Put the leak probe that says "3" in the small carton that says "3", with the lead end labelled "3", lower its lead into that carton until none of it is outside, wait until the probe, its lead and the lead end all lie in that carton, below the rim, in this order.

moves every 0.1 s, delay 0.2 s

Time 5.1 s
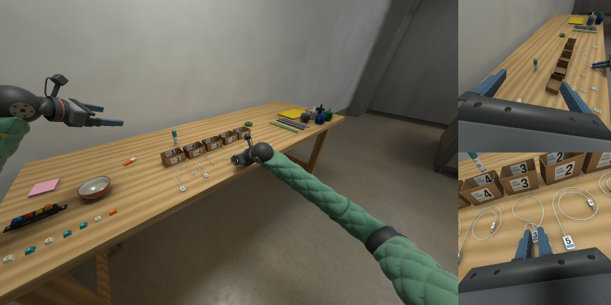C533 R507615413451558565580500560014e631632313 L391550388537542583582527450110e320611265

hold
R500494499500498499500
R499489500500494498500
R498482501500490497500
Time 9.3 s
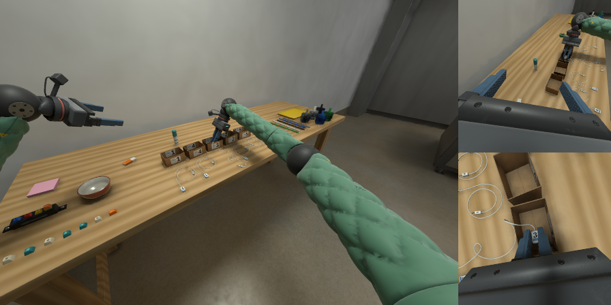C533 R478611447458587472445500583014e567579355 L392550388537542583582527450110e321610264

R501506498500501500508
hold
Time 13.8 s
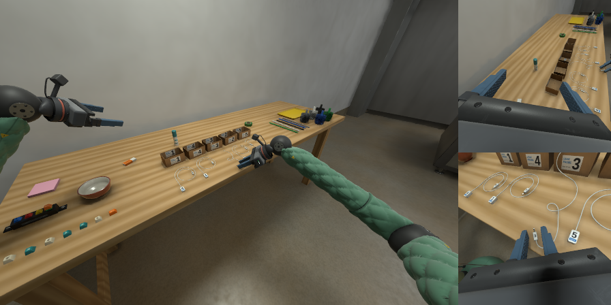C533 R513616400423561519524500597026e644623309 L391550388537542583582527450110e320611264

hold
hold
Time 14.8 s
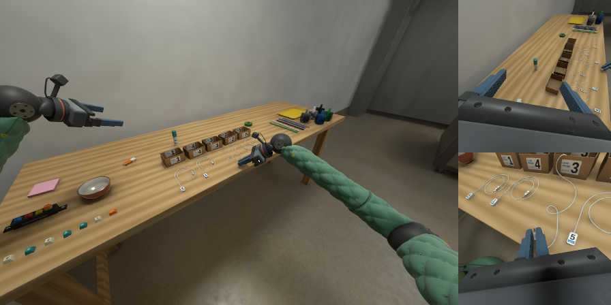C533 R512613401423561518523500597007e643621311 L391550388537542583582527450110e320611265

R491444510501499501500
R489443511501499501500
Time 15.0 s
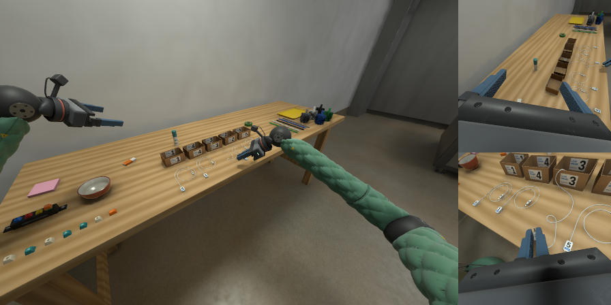C533 R511602403423561517523501597007e640615317 L391550388536542583582527450110e320611264

R487444513
R484446516500499501500
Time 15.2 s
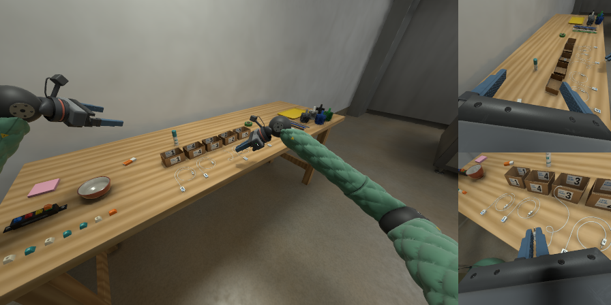C533 R508590405422560517522500598007e637609323 L391550388537542583582527450110e320611264

R483448518501499501500
R481448520501499501500
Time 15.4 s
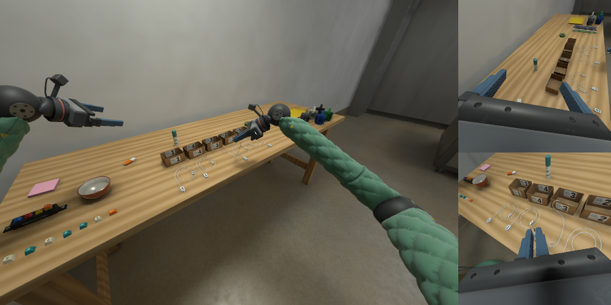C533 R505579408422560517521500598007e633603329 L391550388536542583582527450110e320611264

R480449521501499501500
R478451523500499501500e462472528
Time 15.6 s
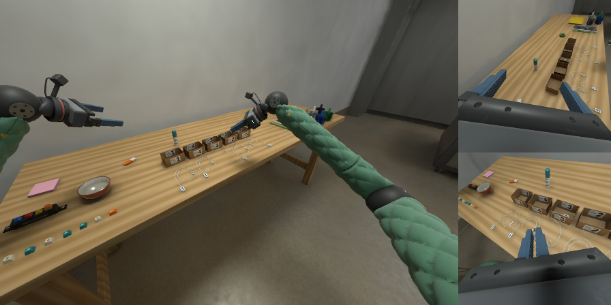C533 R502571411421560516520500598007e630600332 L391550388536542583583527450110e320611264

R477452524500499502500
R477454524
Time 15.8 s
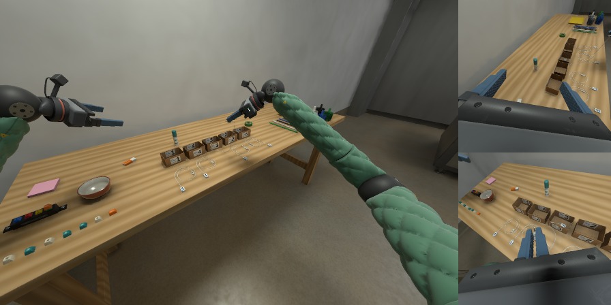C533 R497558417421559515519500598007e621590340 L391550388536542583583527450110e320611264

R477454524501500501500
R477452524501499501500
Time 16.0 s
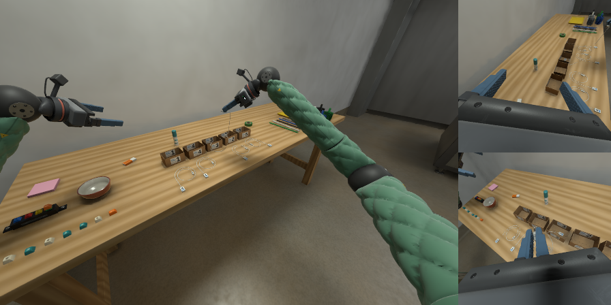C533 R492549422420558514518501598007e613583345 L391550388536542583583527450110e320611264

R477453524501499501500
R477453525
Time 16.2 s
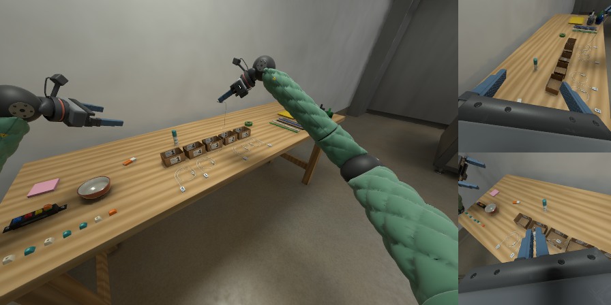C533 R488542426420558514518501598007e610579347 L391550388536542583582527450110e320611264

R477453525501500501500
R479456522501499502500
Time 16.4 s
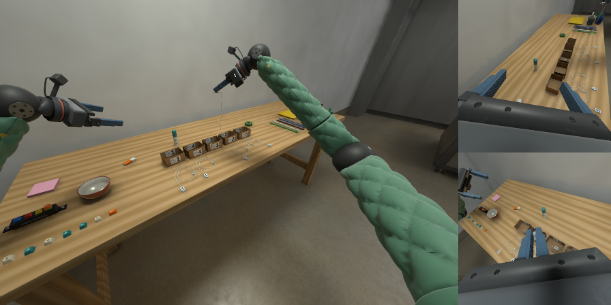C533 R482530433419557513517501599007e598567352 L391550388536542583583527450110e320611264

R481460520
R485467517
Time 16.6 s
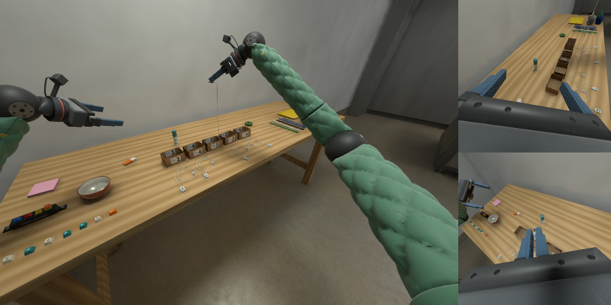C533 R477521438419557513516501599007e590559354 L391550388536542583583527450110e320611264

R488473513
R491479509501500501500
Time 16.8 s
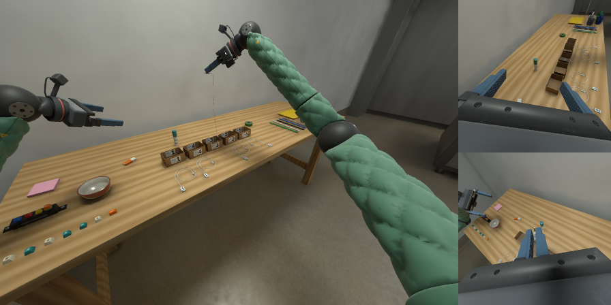C533 R473513442418556512515501599007e584552355 L391550388536542583583527450110e321611264

R494485506
R498492502
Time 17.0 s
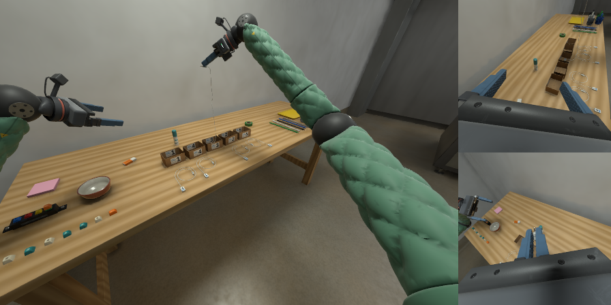C533 R471510445418556512515500599007e582549355 L391550388536542583583527450110e321611264

hold
hold
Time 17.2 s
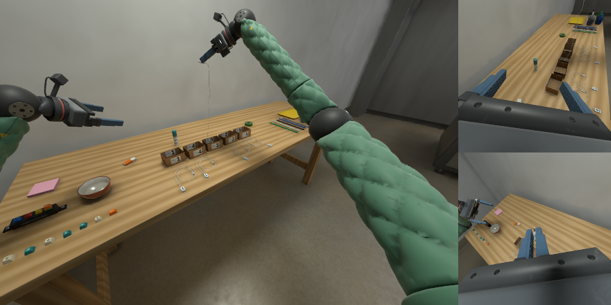C533 R469506447418555512515500599007e578546355 L392550388536542583582527450110e321610264

hold
hold
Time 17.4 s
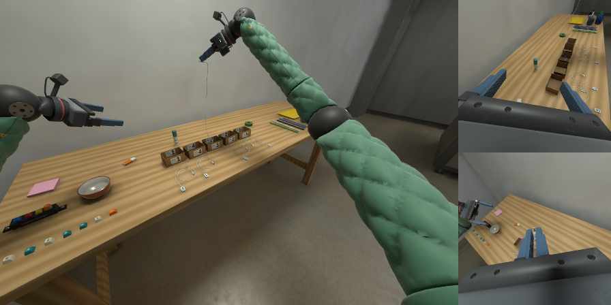C533 R469506447418555513515500599007e578545355 L392550388536542583582527450110e321610264

hold
hold
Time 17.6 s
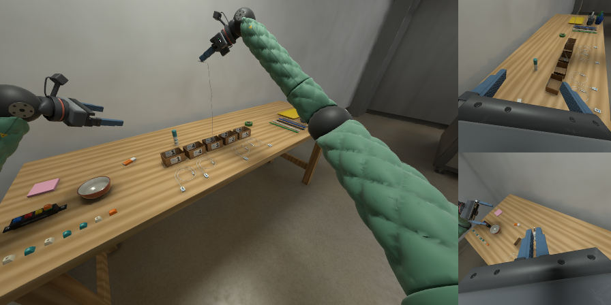C533 R469506447418555513515500599007e578546355 L391550388536542583582527450110e320611264

hold
hold
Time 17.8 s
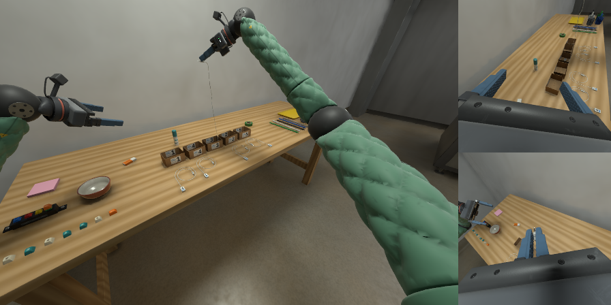C533 R469506447418555513515500599007e578546355 L391550388537542583582527450110e321611264

hold
hold
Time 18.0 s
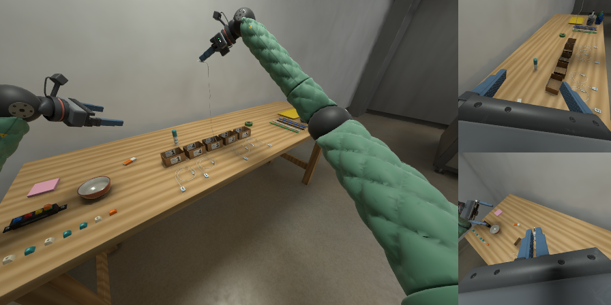C533 R469506447418555513515500599007e578546355 L391550388537542583582527450110e321611264

hold
hold
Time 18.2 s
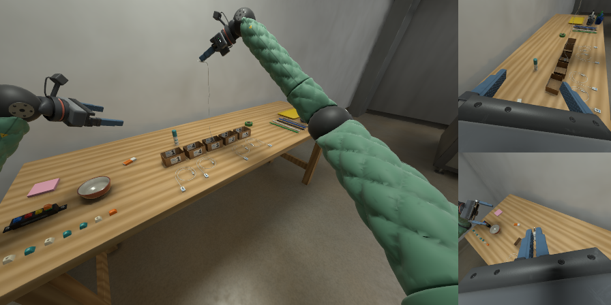C533 R469506447418555513515500599007e578546355 L391550388537542583582527450110e321611264

hold
hold
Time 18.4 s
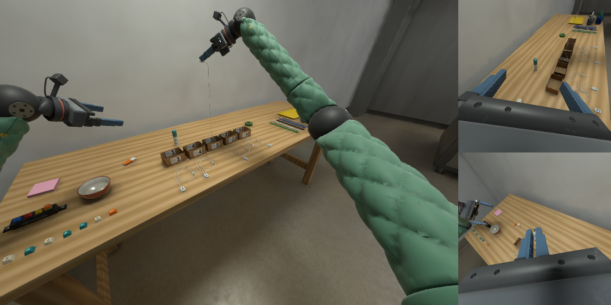C533 R469506447418555513515500599007e578546355 L391550388537542583582527450110e321611264

hold
hold
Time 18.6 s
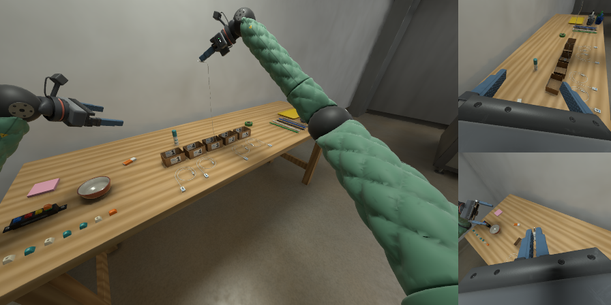C533 R469506447418555513515500599007e578546355 L391550388537542583582527450110e321611264

hold
hold
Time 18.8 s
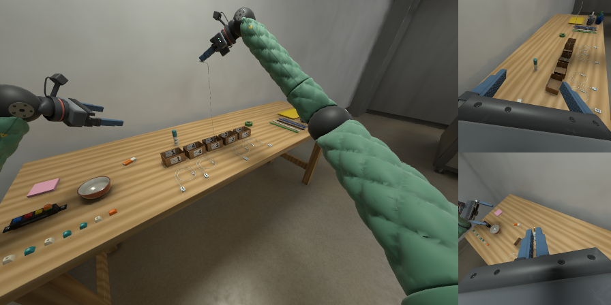C533 R469506447418555513515500599007e578546355 L391550388536542583582527450110e321611264

hold
hold
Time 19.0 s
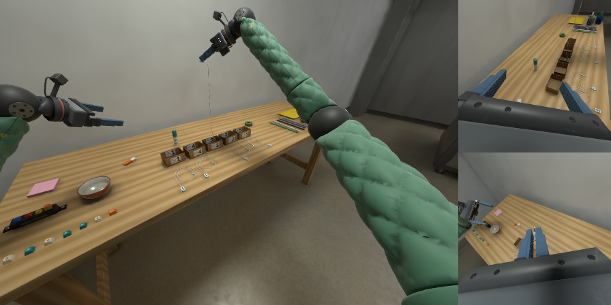C533 R469506447418555513515500599007e578546355 L391550388537542583582527450110e321611264

hold
hold
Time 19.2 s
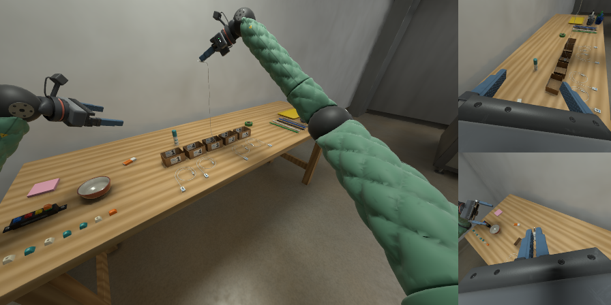C533 R469506447418555513515500599007e578546355 L391550388537542583582527450110e321611264

hold
hold
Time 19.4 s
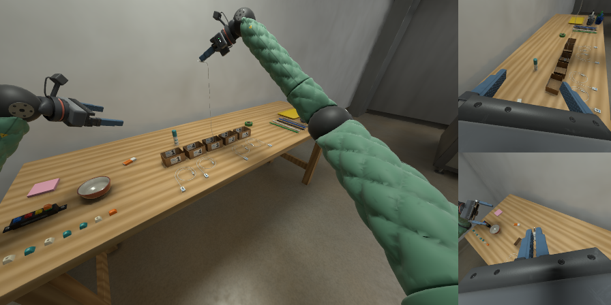C533 R469506447418555513515500599007e578546355 L391550388537542583582527450110e321611264

hold
R502507499
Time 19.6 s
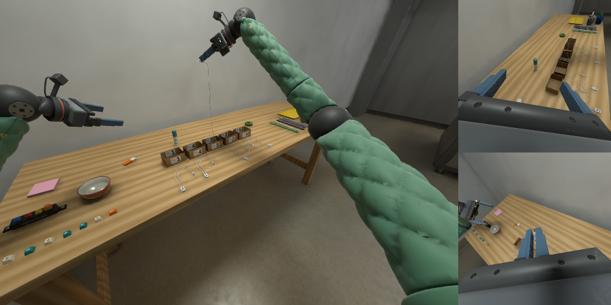C533 R469506447418555513515500599007e578546355 L391550388537542583582527450110e321611264

R502516498
R502524498500497500500
